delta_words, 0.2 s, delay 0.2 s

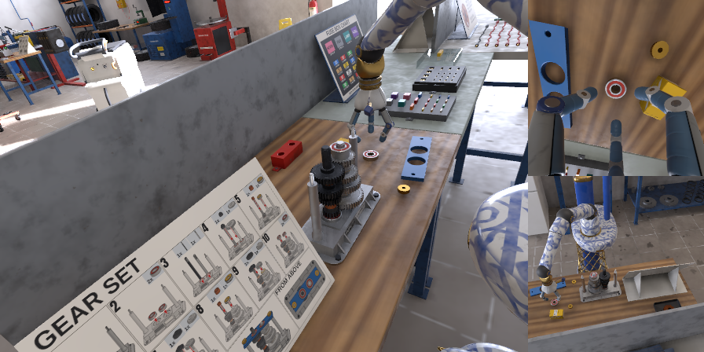R 246 471 878, 1 100 -1, -67 2 74, 62, tips 0 -39 147, 34 20 147, -33 20 146. Base. Camera 555, -9 54 84, 99 17 0

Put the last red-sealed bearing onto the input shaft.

R right 1 down 18 away 5 tipaway 1 close 1t500501500i500500500m500500500
